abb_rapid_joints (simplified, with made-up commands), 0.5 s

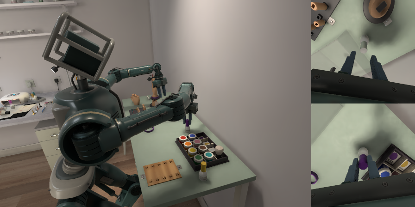R joints 94 -12 -100 49 -81 85 11, 517 101 71, 0 -1 -100, 75 -66 1, 21. L joints 93 73 -87 83 -81 88 -47, 479 456 119, 11 -17 -98, 84 55 0, 37. Torso joints 293. Base. Camera 154 -710 596, 20 89 -41, 96 -25 -7
T_ROB_R: MoveAbsJ [93.7,-11.8,-99.6,48.7,-80.7,84.9,11.4], v10, fine, tool0;
T_ROB_R: g_MoveTo 21.1;
T_ROB_L: MoveAbsJ [92.9,73.3,-87.4,82.7,-81.3,87.7,-47.0], v10, fine, tool0;
T_ROB_L: g_MoveTo 37.4;
Set_torso [292.8];
Set_base [0.0,0.0,0.0];

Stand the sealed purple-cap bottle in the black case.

T_ROB_R: MoveAbsJ [98.5,-3.3,-97.1,52.3,-78.6,89.3,7.8], v200, fine, tool0;
T_ROB_R: g_MoveTo 17.2;
Set_base [0.0,0.2,0.0];
